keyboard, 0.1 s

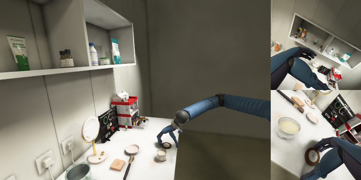R 194 584 828, 4 100 -2, -90 4 43, 100, tips 15 -16 141, 23 99 142, 6 99 142, -10 100 137. L 213 -231 317, -8 34 94, 99 -7 11, 116, tips 15 27 139, 23 -111 142, 6 -111 142, -11 -111 137. Camera 601, -1 20 98, 100 7 0

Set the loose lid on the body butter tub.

R> d6 f2 s2 i1 j2 x8 thumb 0 0 1
